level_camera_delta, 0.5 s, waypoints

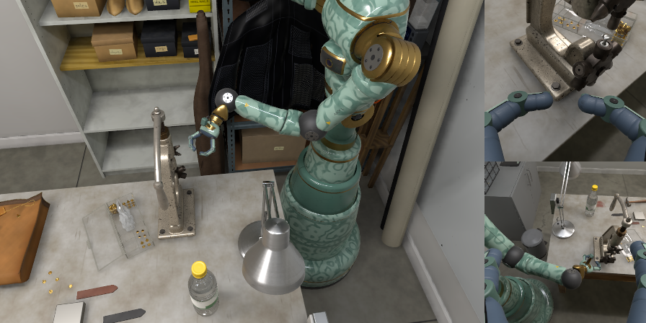R -38 270 849, 17 50 -85, -97 -5 -22, 83, tips 0 -50 96, 0 49 97. L -122 714 638, -48 50 -72, -83 0 55, 15, tips 0 13 84, 0 -13 85. Camera 832, 0 76 65, 100 -1 0

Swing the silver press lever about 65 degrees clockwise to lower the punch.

R500500500500500500500 L509487495505499508489t500495500i500505500
